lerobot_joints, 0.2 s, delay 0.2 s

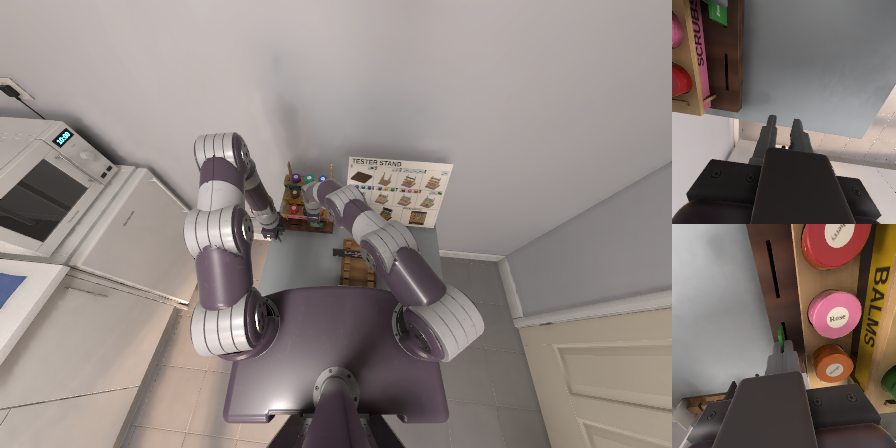R joints -32 85 8 43 0 43 -54, 511 89 62, 0 0 -100, 100 -8 0, 3. L joints 8 60 8 106 4 6 -107, 420 237 107, 0 -1 -100, -100 10 0, 22. Torso joints 866. Base. Head 0 60. Camera 11 2 925, 50 0 -87, 0 -100 0
{"right_j1.pos": -31.6, "right_j2.pos": 85.2, "right_j3.pos": 8.0, "right_j4.pos": 43.3, "right_j5.pos": 0.1, "right_j6.pos": 43.1, "right_j7.pos": -53.8, "right_grip.pos": 3, "left_j1.pos": 7.8, "left_j2.pos": 60.0, "left_j3.pos": 7.5, "left_j4.pos": 106.2, "left_j5.pos": 4.0, "left_j6.pos": 6.2, "left_j7.pos": -107.4, "left_grip.pos": 24, "t1.pos": 866.4, "forward.pos": 0.0, "left.pos": 0.0, "turn_left.pos": 0.0, "pan.pos": 0.0, "tilt.pos": 60.0}

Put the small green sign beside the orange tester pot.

{"right_j1.pos": -31.6, "right_j2.pos": 86.8, "right_j3.pos": 7.2, "right_j4.pos": 41.8, "right_j5.pos": -0.3, "right_j6.pos": 43.5, "right_j7.pos": -52.5, "right_grip.pos": 0, "left_j1.pos": 7.8, "left_j2.pos": 60.0, "left_j3.pos": 7.6, "left_j4.pos": 106.2, "left_j5.pos": 4.0, "left_j6.pos": 6.2, "left_j7.pos": -107.5, "left_grip.pos": 24, "t1.pos": 866.4, "forward.pos": 0.2, "left.pos": -0.1, "turn_left.pos": 0.0, "pan.pos": 0.0, "tilt.pos": 60.0}
